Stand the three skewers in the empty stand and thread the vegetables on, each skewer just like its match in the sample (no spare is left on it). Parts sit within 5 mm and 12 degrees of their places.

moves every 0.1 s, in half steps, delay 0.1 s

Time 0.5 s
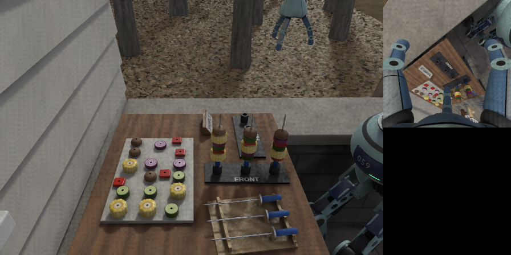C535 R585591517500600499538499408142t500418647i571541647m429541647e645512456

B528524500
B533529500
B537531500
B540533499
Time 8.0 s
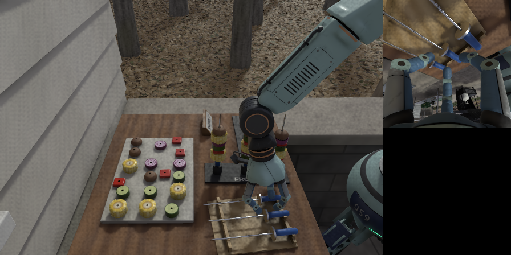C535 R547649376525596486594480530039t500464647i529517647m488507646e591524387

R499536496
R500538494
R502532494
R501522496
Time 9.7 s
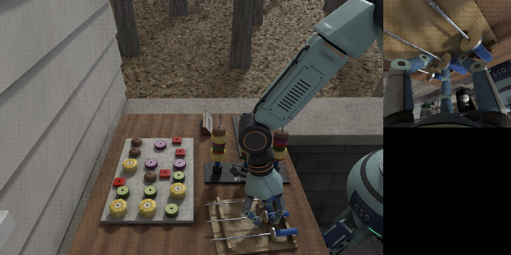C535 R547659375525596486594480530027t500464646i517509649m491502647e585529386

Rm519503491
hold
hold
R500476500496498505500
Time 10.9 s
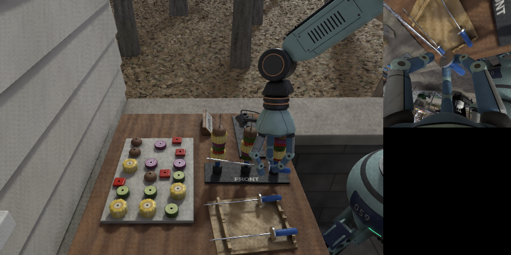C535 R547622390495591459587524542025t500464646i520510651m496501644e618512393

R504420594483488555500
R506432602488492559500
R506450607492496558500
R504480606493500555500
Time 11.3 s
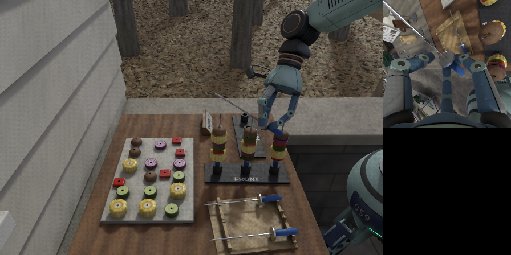C535 R547606408466578448569558542025t500464647i520510651m496501644e624510393

R505510604491502549500
R504544600487506546500
R506572594486508544500
R506590586489512543500
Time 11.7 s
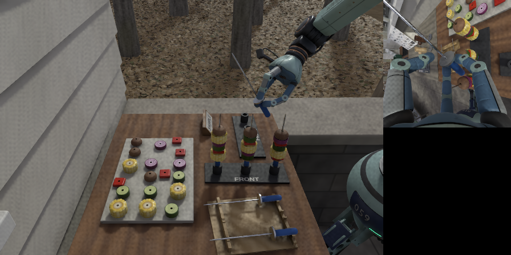C535 R547606431439555444542583536025t500464647i520510651m496501644e616513408

R507600578491516541500
R506602561495518536500
R505596545498516527500
R503574524499510516500
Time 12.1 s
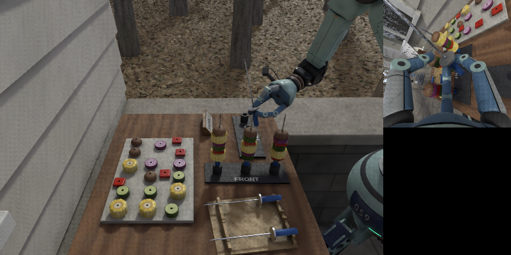C535 R548628448418527449516595525025t500464647i520510651m496501644e602534446

R501550509500506508500
R500526500
hold
hold
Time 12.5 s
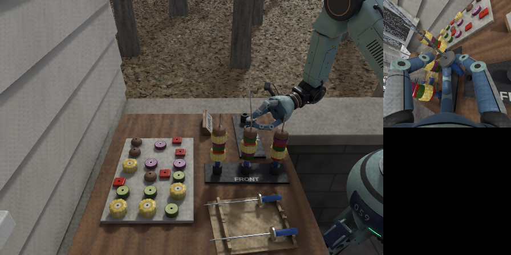C535 R548638451415522453512596524025t500464647i520510651m496501644e600540453

hold
R506508495509500505500
R511518491519500512500
R511524491526500517500
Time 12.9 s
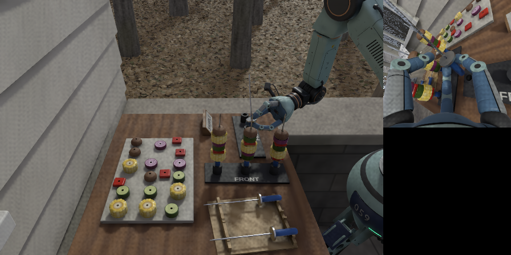C535 R549639450414522454509595529025t500464647i520510651m496501644e600542454

R509528492526500517500
R504530493516500509500
R501532496505500504500
R500530500
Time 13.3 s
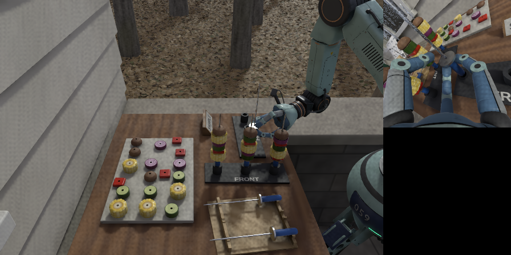C535 R551644449412521457501591542025t500464647i520510651m496501644e599546457

R502528501
R500526500
R500522500
R500514500
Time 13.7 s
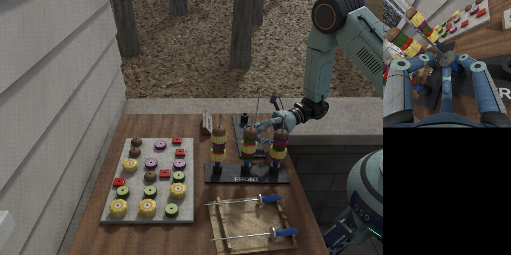C535 R551650449412520457500591542025t500464647i520510651m496501644e597552461

hold
hold
R500500500
Ri504502500m491505503
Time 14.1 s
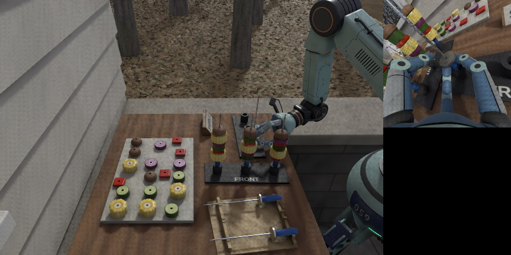C535 R551652449412521457500591542025t500464647i520510651m496501644e596553462

Ri513508500m487508504
Rm487508503
Ri511506499m490505502
Ri502501498m500501500
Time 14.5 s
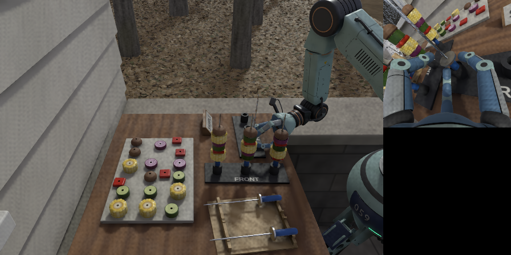C535 R551652449412521457500591542043t500464647i530517651m485508647e596553462

Ri498499497m504498500
Rm505498499
hold
hold
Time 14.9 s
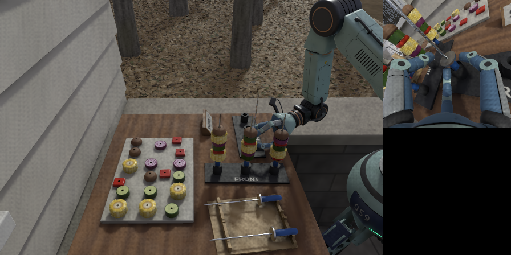C535 R551652449412521457500591542040t500464647i530516648m487507647e596553462

Rm501499500
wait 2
R520500510i500501499
R541500521501500496500
R555492526501502490500
R556480522501502484500
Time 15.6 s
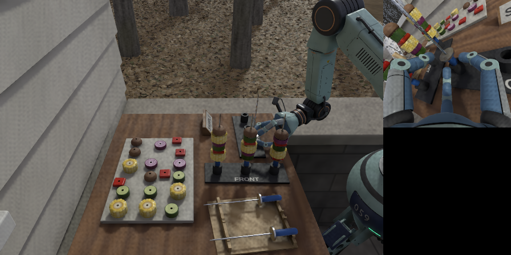C535 R557652452412523457502590543040t500464647i529517647m488506647e603551464

R543460509501502477500
R523438493500502473500
R502412473501504463500
R485396460502506454500
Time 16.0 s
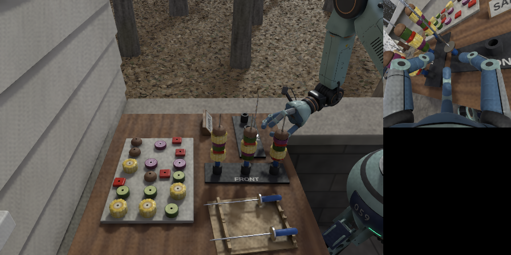C535 R564644453416535459516589543040t500464647i529517647m488506647e609538456

R473396452500506452500
R467402452500506452500
R464410455500506452500
R464416455500506454500
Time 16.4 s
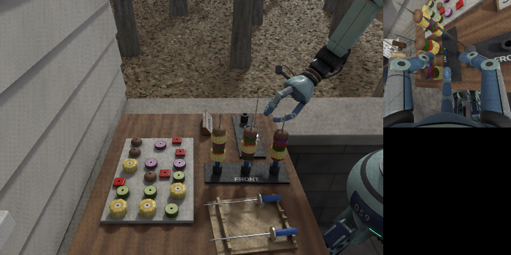C535 R560623444432563463548577543040t500464647i529517647m488506647e616514415

R464424453500506454500
R466432447500506454500
R465442437500508454500
R464452422500508452500
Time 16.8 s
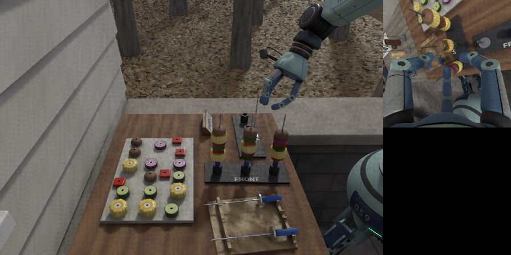C535 R552606432460585467575551541040t500464647i529517647m488506647e626510392

R468474410501508450500
R473498406499508449500
R481528400499508449500
R486552397499508449500
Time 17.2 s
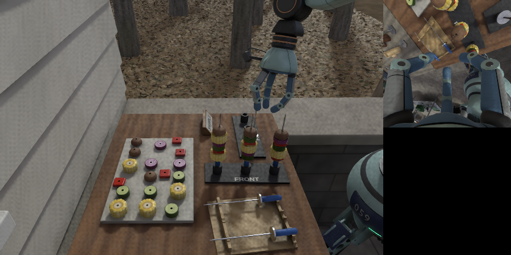C535 R547602415488594469590523538040t500464647i529517647m488506647e624510392

R491570401500506454500
R498580407500506460500
R503586411498504472500
R504586413498504485500
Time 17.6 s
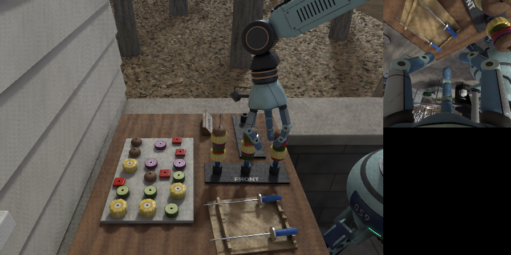C535 R546616393520593471594490534040t500464647i529517647m488506647e608515394

R504590413
R503590417
R504586428497500501500
R505578439
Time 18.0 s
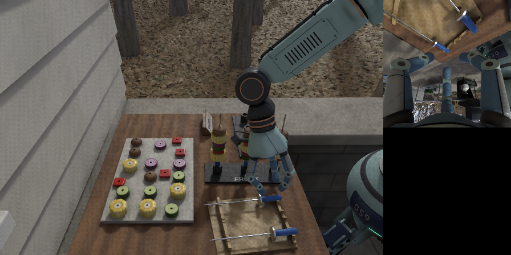C535 R548635375527592470593483532040t500464647i529517647m488506647e597520390

R502560459
R501542477
R500520492
R501506498
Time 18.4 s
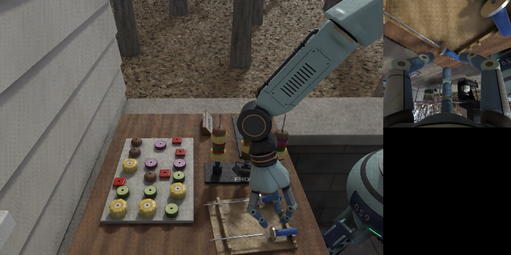C535 R548649365527591470593483533040t500464647i529517647m488506647e589526387

hold
hold
R499512496
R500524492
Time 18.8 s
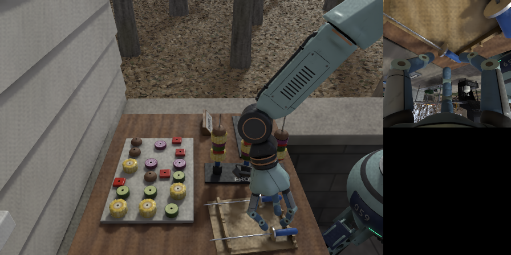C535 R548649364526591470593484533040t500464647i529517647m488506647e589526387

R502534488
R500538487
R499530489
R500520494
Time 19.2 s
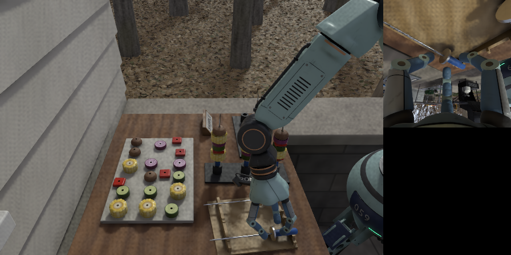C535 R549657362527591470593484533040t500464647i529517647m488506647e584530385

R501510496
hold
hold
hold
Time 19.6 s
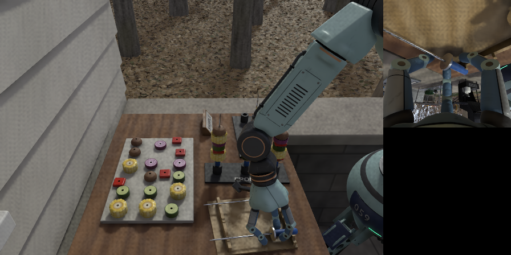C535 R549659361526592470593484533040t500464647i529517647m488506647e584531385

Ri490494502m507497499
hold
Ri489494501
Ri488493498m504498498
Ri488493497m506497497
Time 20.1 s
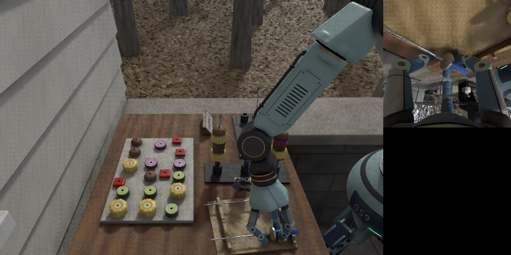C535 R549659361526592470593484532030t500464647i521512649m492504647e584530385

Ri485492495m508497496
Rm511498495
Rm514500494
Rm517502493
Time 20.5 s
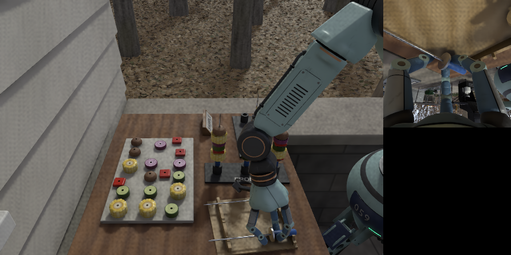C535 R549659361526592470593484533026t500464646i517507649m491501646e584530385

Rm519504492
Rm520506492
hold
R500498500
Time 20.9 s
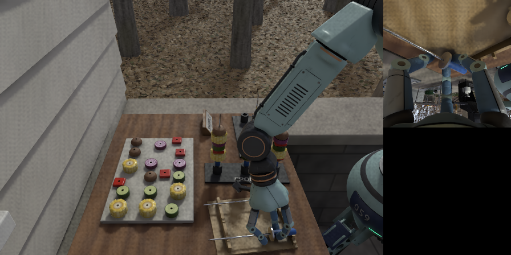C535 R549658361526592470593484533026t500464646i520508650m494502645e584530385

R502478501
R501450503
R500414508
R497390518
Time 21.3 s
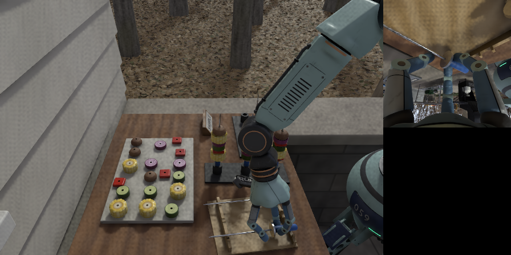C535 R549653361526592469593484532027t500464646i522509651m497504645e587528385

R494382532
R492384546
R490392564
R488402578500500500500
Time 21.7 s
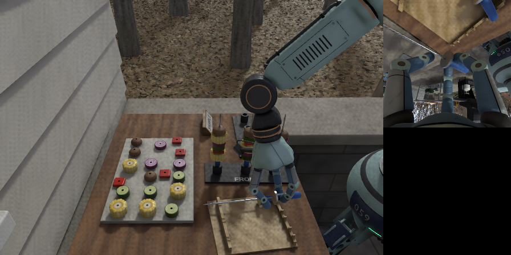C535 R547629368526592469593485532027t500464646i522509651m497504645e601519389

R484414591499498510500
R483426601497498524500
R484436610497498537500
R485446615495498542500
